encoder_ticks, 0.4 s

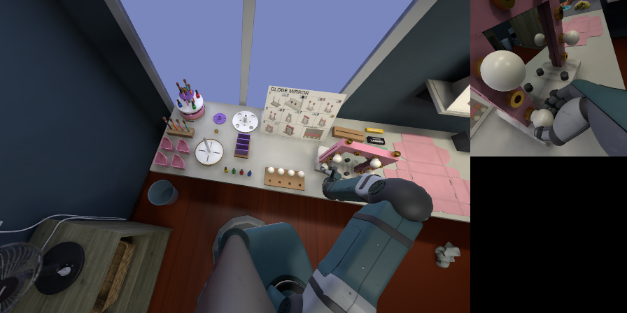R joints -40 69 99 -35 81, 506 426 64, 1 79 -61, 91 -26 -32, 28, tips 15 25 124, 24 67 126, 7 68 125. Torso joints 766. Base. Head 80 67. Camera -50 230 913, 7 38 -92, 99 -17 0
1588,2830,3180,1650,2971,28,15,25,124,24,67,126,7,68,125,766,0,0,2048,2959,2810

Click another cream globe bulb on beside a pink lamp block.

1585,2835,3161,1664,2973,13,16,41,120,23,60,124,6,60,123,766,0,0,2048,2959,2810
